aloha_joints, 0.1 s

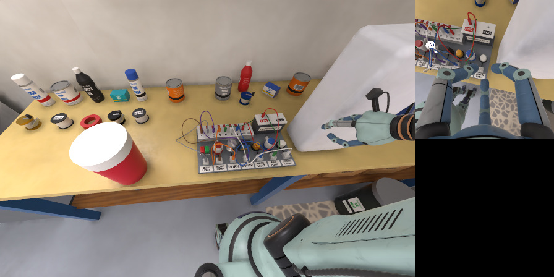R joints 63 -7 128 51 58 16, 303 -244 270, 62 13 -78, -20 -92 -32, 28, tips 0 -22 147, 19 11 146, -19 11 147. Torso joints 317. Base. Head -5 55. Camera 41 204 639, 57 -5 -82, -9 -100 0
[1.106, -0.115, 2.229, 0.898, 1.011, 0.285, 0.20, 0.000, -0.022, 0.147, 0.019, 0.011, 0.146, -0.019, 0.011, 0.147, 0.317, 0.000, 0.000, 0.000, -0.086, 0.958]

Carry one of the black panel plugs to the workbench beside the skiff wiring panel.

[1.163, -0.105, 2.208, 0.869, 1.012, 0.557, 0.20, 0.000, -0.022, 0.147, 0.019, 0.011, 0.146, -0.020, 0.012, 0.147, 0.317, 0.000, 0.000, 0.000, -0.086, 0.958]
